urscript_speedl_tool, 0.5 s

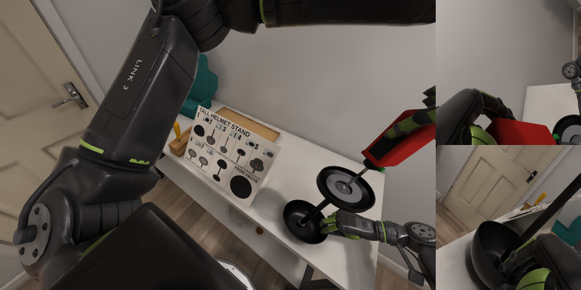R 389 623 164, -34 93 15, -84 -37 40, 0, tips 15 41 124, 26 54 126, 7 54 125, -10 43 56, -22 42 51. L 323 174 195, -1 95 32, -100 2 -9, 36, tips 14 -20 124, 24 -70 126, 6 -71 125, -10 -43 56, -22 -42 50. Base. Head 37 46. Camera 672, 0 73 69, 100 0 0

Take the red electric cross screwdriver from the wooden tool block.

speedl(in_tool([0.000, 0.000, 0.000, 0.00, 0.00, 0.00]), a=5) # right
rq_move(255) # right
set_thumb([0.000, 0.000, 0.000]) # right
set_index([0.000, 0.000, 0.000]) # right
set_middle([0.000, 0.000, 0.000]) # right
set_ring([0.000, 0.000, 0.000]) # right
set_little([0.000, 0.000, 0.000]) # right
speedl(in_tool([0.003, 0.001, 0.011, 0.00, 0.00, 0.00]), a=5) # left
rq_move(198) # left
set_thumb([0.000, 0.000, 0.000]) # left
set_index([0.000, 0.000, 0.000]) # left
set_middle([0.000, 0.000, 0.000]) # left
set_ring([0.000, 0.000, 0.000]) # left
set_little([0.000, 0.000, 0.000]) # left
set_base([0.000, 0.000, 0.000])
set_head([0.00, 0.00])
